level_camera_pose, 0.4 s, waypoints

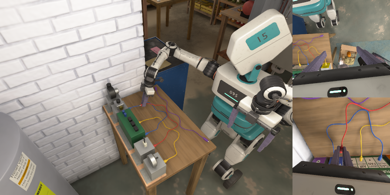R -60 906 865, -24 97 -6, 27 1 -96, 13. L 370 650 424, 0 100 0, 56 0 -83, 128. Base. Camera 994, -3 70 71, 100 5 0
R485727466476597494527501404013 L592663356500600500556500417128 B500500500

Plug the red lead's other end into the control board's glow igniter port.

R476732448477597488548501412000
